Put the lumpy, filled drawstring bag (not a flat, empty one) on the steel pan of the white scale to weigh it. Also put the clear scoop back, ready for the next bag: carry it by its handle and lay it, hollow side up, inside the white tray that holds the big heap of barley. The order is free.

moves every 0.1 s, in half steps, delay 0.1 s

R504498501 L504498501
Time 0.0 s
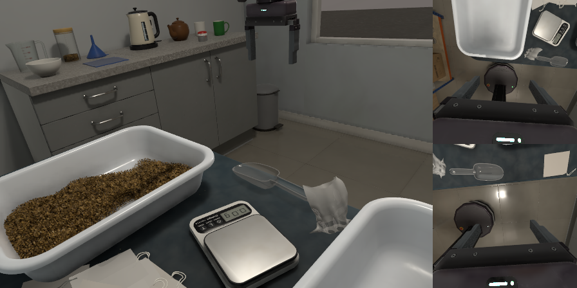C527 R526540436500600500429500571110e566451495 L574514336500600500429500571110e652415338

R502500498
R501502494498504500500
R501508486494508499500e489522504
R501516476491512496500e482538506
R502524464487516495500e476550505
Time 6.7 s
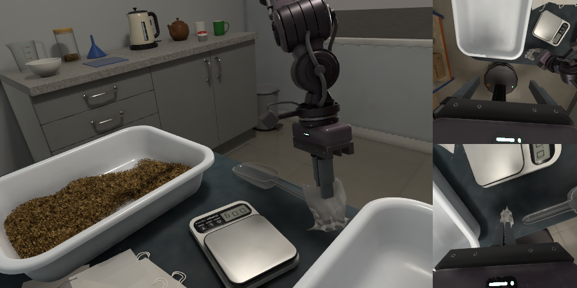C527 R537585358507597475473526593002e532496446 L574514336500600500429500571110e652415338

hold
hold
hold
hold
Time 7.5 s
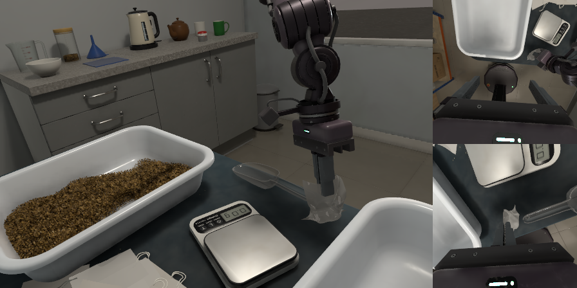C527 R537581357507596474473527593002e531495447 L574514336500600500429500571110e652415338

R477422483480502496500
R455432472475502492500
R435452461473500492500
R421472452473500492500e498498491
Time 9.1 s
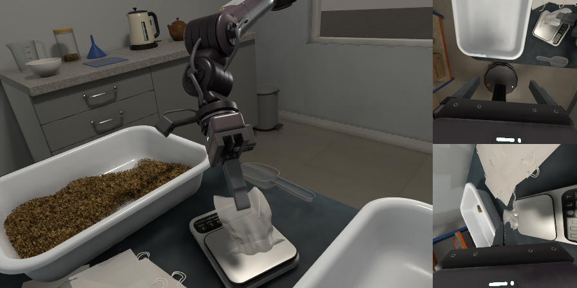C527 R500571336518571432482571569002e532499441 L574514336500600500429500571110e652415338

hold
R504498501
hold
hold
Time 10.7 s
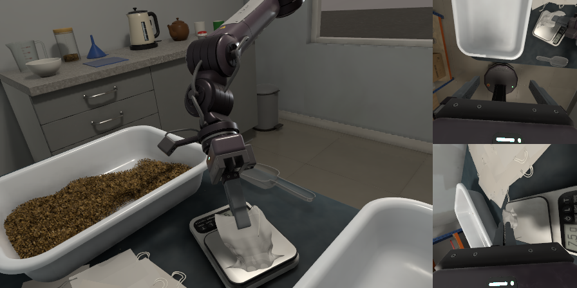C527 R499580335519571432482570569002e533502438 L574514336500600500429500571110e652415338

hold
R502498500
hold
R504498501498502502540
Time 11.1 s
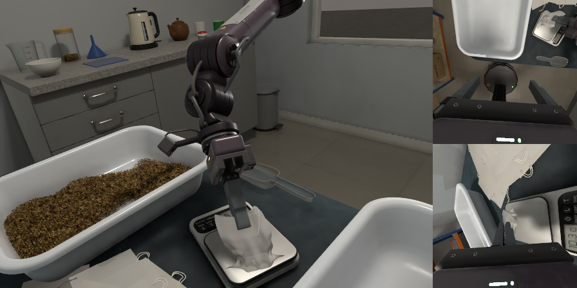C527 R499580335519571432482570569002e533502438 L574514336500600500429500571110e652415338

R504498501500502502540
R504498501500500500540
R504496499500500500540
R502498500500500500540
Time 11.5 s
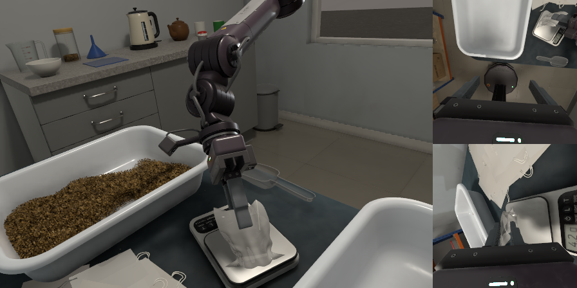C527 R499580335518571432482571568030e533503439 L574514336500600500429500571110e652415338

R502498500500500500529
hold
hold
hold
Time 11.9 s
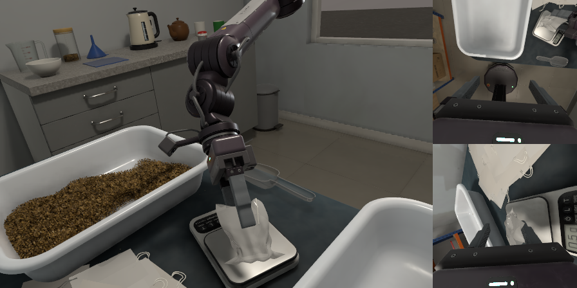C527 R499580335518571432482571568066e533503439 L574514336500600500429500571110e652415338

hold
R503496503
R501486513
R496472526
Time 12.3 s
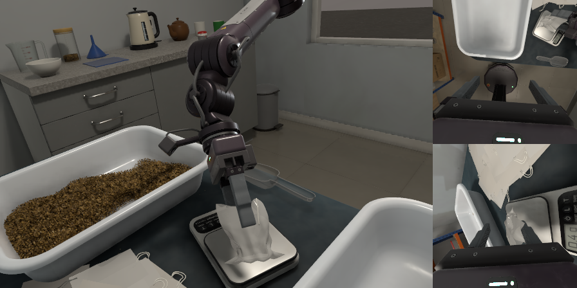C527 R499580336518571432482571569066e533503439 L574514336500600500429500571110e652415338

R492454537
R493444541e494468536
R495438534
R497438522
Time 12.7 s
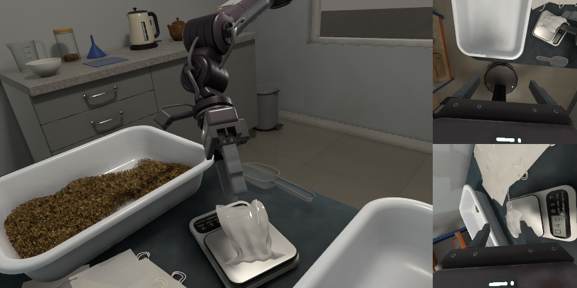C527 R497570344517571432482571569066e532498447 L574514336500600500429500571110e652415338

R502446511
R503460503
R504478499
R502492500
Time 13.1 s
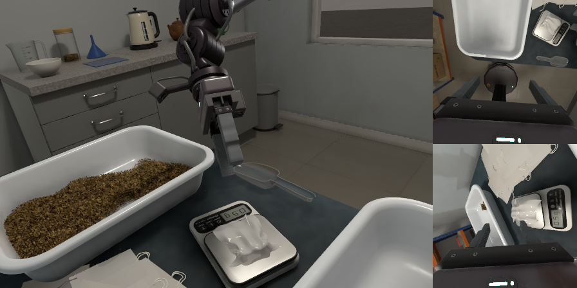C527 R497560346518571432482571568066e532493452 L574514336500600500429500571110e652415338

hold
hold
hold
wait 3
R512502509503488505500
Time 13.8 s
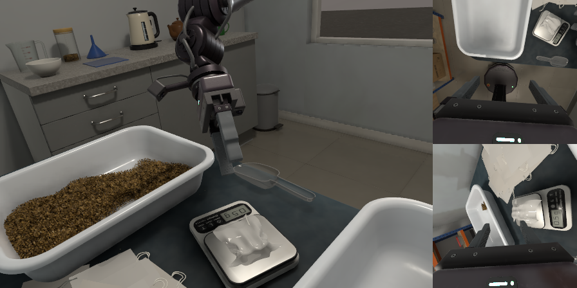C527 R497560346518571432482571568066e532493452 L574514336500600500429500571110e652415338

R523508517508474510497
R526508520510468512500
R526508520512468513500
R524508520512468513500
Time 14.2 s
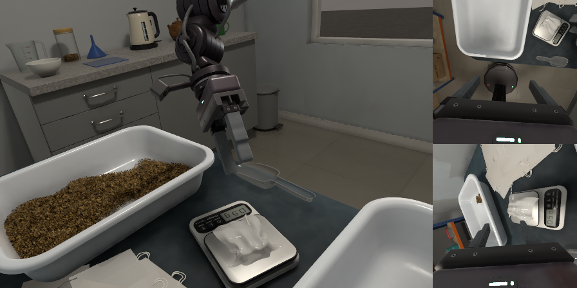C527 R500561349524575438467566567066e531491450 L574514336500600500429500571110e652415338

R524508522512468513500
R524508522512466513500
R522508521510466512500
R522508519510468512500
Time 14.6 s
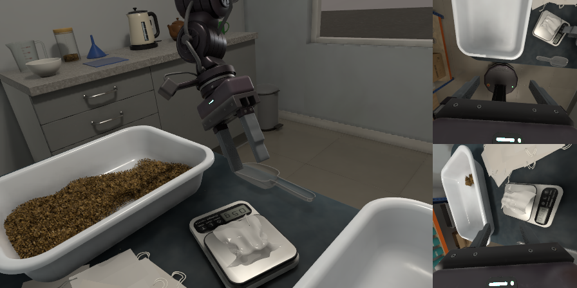C527 R505564353530582451445556562063e530488445 L574514336500600500429500571110e652415338

R522510521512468513500e496480471
R522508521512468513500
R522506521512468513500
R522508521512468513500
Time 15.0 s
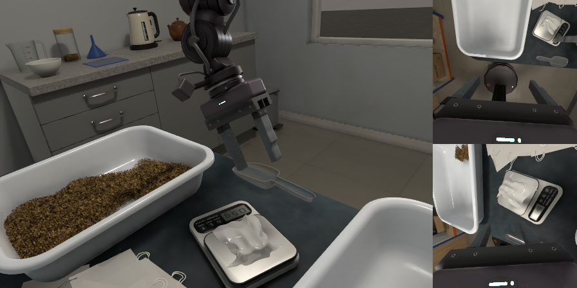C527 R509566358532588466426546549063e529484441 L574514336500600500429500571110e652415338

R520508519510468512500
R520508521511466515500
R520508521511466515500
R520508521510468512500
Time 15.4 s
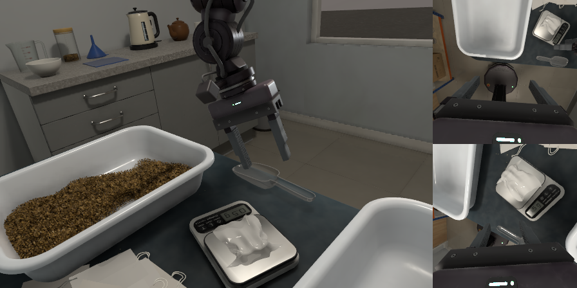C527 R513568362529594481411534532063e529481437 L574514336500600500429500571110e652415338

R520508523512468513500e498480479
R518506520512468513500e499470477
R518506518510468512500e503478476
R518508520512468513500
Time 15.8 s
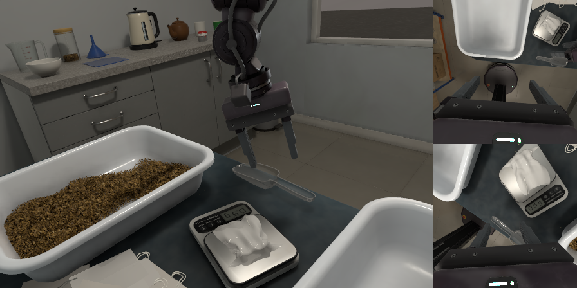C527 R516570367523597495403523510063e529477434 L574514336500600500429500571110e652415338

R518508520512468513500
R516508520510468512500
R516510520510468512500
R515510518511468515500
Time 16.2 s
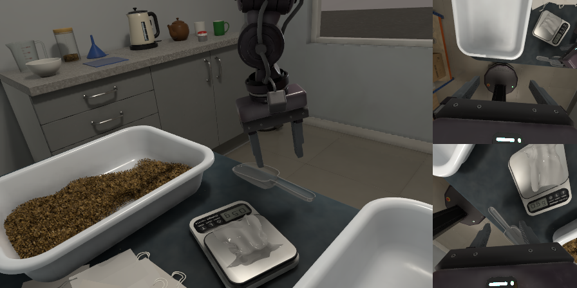C527 R520573371513599507402514487063e530475432 L574514336500600500429500571110e652415338

R515510516511466515500
R515512516512466513500
R515514518512468513500
R513514515510468512500
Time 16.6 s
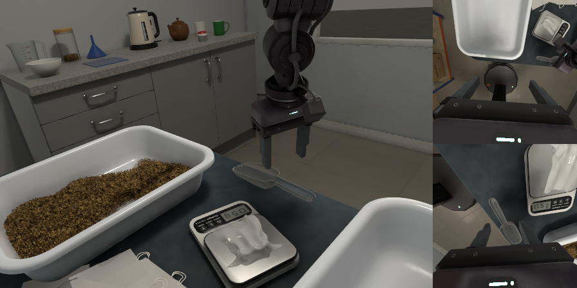C527 R523576375498598518408505461063e530474427 L574514336500600500429500571110e652416338

R511516515510468512500
R512524513510470512500e504502474
R512532513510472512500e504508472
R508534508507482508500e503516478
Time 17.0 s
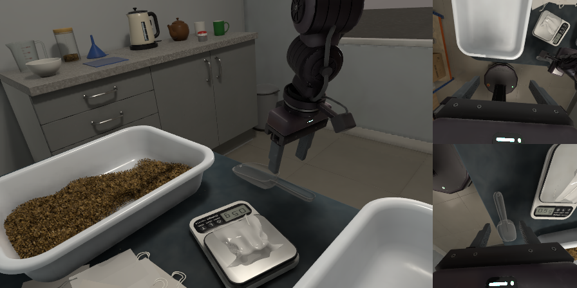C527 R524580378485596523418501442063e531474424 L574514336500600500429500571110e652415338

R507532504e503518484
R504520501e502510490 Le496506499
hold
hold
